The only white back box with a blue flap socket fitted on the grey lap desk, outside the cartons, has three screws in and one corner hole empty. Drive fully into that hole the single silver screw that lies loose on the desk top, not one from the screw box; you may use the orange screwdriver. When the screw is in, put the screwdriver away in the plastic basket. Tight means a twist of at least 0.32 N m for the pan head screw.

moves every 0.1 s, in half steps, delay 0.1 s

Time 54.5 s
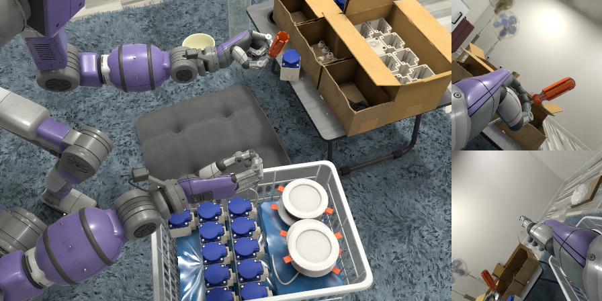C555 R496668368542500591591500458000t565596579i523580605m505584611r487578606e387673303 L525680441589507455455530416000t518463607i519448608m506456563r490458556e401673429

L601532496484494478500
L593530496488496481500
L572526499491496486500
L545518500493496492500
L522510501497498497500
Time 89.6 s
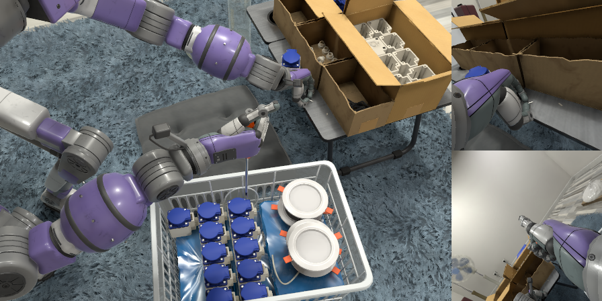C555 R506650379537500593593500463000t566595579i522543569m505543569r488540567e400671313 L547727448537591483453503412000t517463607i519446608m507456574r490460566e449656449

Lt500501499i500501499
Lm500500498r500500498
Lt500498499i500502499m500500497r500500497
hold
hold
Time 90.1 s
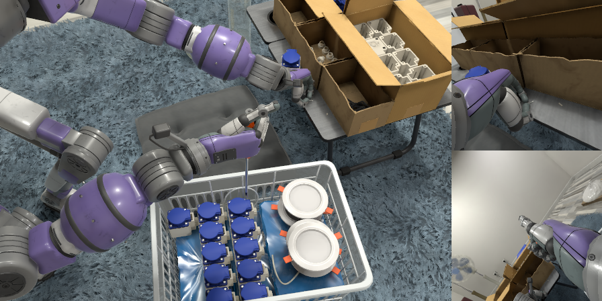C555 R506650379537500593593500463000t566595579i522543569m505543569r488540567e400671313 L547727448537591483453503412000t517464606i519447608m507456572r490460564e449656449

Lm500500499
Lr500499499
hold
L500498500502500500500
L500496500504502501500
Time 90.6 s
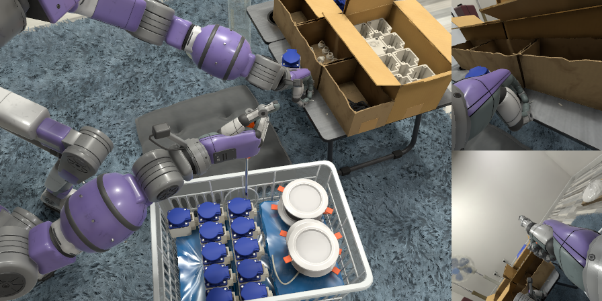C555 R506650379537500593593500463000t566595579i522543569m505543569r488540567e400671313 L547727448537591484453503412000t517463607i519447608m507456571r490459562e449656449

L500492500508504502500
L500492500514508503500
L500492498522512503500
L502494498530516504500
L502496498534518505500
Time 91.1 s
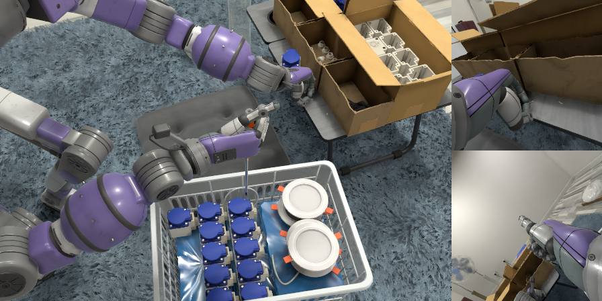C555 R506650379537500593593500463000t566595579i522543569m505543569r488540567e400671313 L547725448534594496446516418000t517463607i519447608m507456571r490459562e450655449

L500498498534518505500
L500498498534518505500
L500498498534518505500
L501496496534518505500
L501496496534520505500
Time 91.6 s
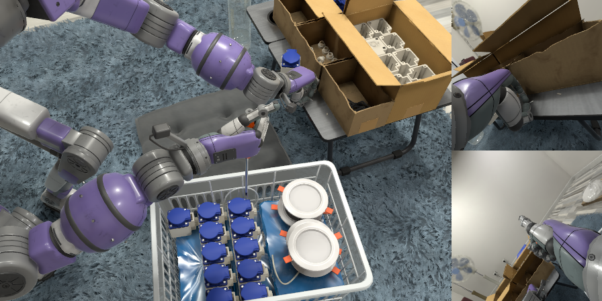C555 R506650379537500593593500463000t566595579i522543569m505543569r488540567e400671313 L547725448531593520432536436000t517463607i519447608m507456571r490459562e451656447

L500498498536520506500e511496496
L500498498536518506500
L502498498534518505500
L500498498533518507500
L500498498533518507500
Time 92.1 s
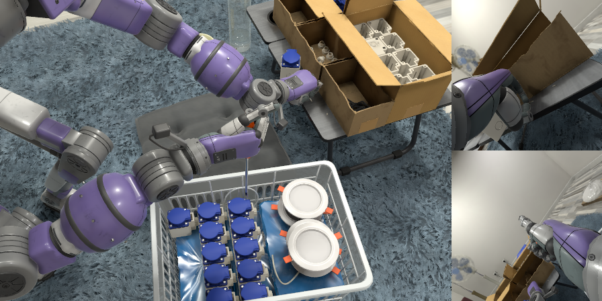C555 R506650379537500593593500463000t566595579i522543569m505543569r488540567e400670313 L547724449532585543421549463000t517463607i519447608m507456571r490459562e453655445

L502498498534518505500
L502498498534518505500
L502498498534518505500
L502500500536520506500
L502500500536520506500
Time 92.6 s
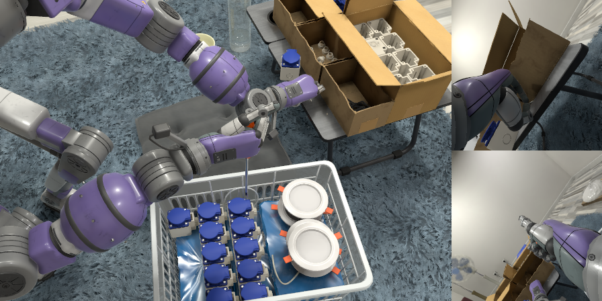C555 R506650379537500593593500463000t566595579i522543569m505543569r488540567e400670313 L548723449537569562414551493000t517463607i519447608m507456571r490459562e454656443

L502498500534518505500
L502498500534518505500
L502500500534518505500
L502500500534518505500i500503498
L502500498534518505500
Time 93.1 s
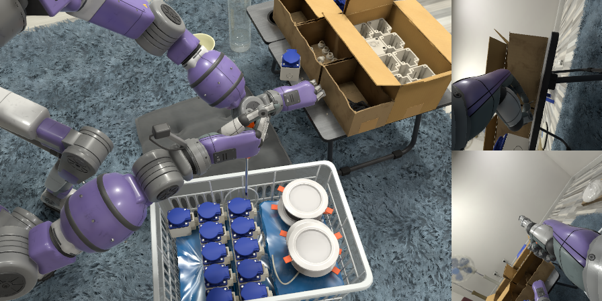C555 R506650379537500593593500463000t566595579i522543569m505543569r488540567e400670313 L549722450546550574414545523000t517463607i519447608m507456571r490459562e455656442

L500502498536520506500
L500502500533520507500
L500502500533518507500
L500500500534518505500
L500502498534518505500
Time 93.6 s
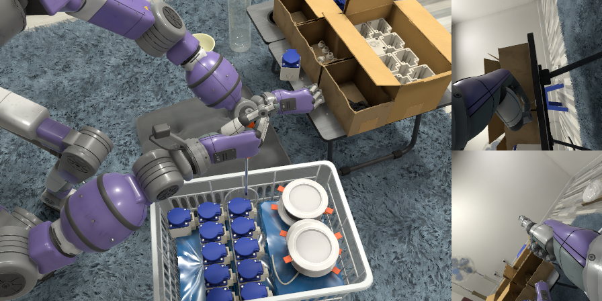C555 R506650379537500593593500463000t566595579i522543569m505543569r488540567e400670313 L550721449557528577418528550000t517464607i519447608m507456571r490459562e455657441

L500502500534518505500
L498502500534518505500
L498502500530516504500
L500502500523514505500
L500500500516508503500
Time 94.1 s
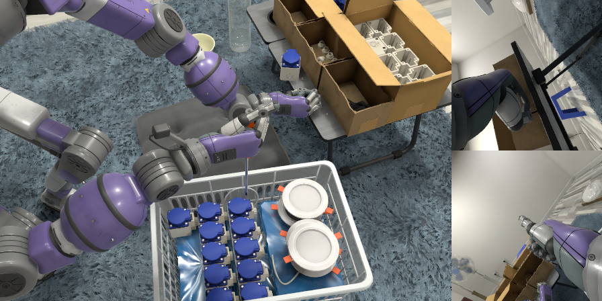C555 R506650379537500593593500463000t566595579i522543569m505543569r488540567e400670313 L550721449568509573426508567000t517464607i519447608m507456571r490459562e455657441

hold
L500500500
hold
hold
L500502500500502500500
L500502500502504498500
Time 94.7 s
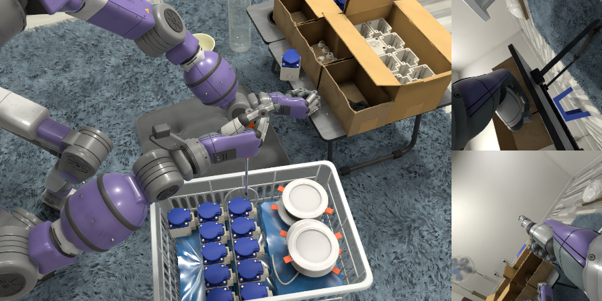C555 R506650379537500593593500463000t566595579i522543569m505543569r488540567e400670313 L550721449569507572427506568000t517464607i519447608m507456571r490459562e455657441

L500504498507504497500
L498504498509504498500
L498504500
L500504500504502499500
hold
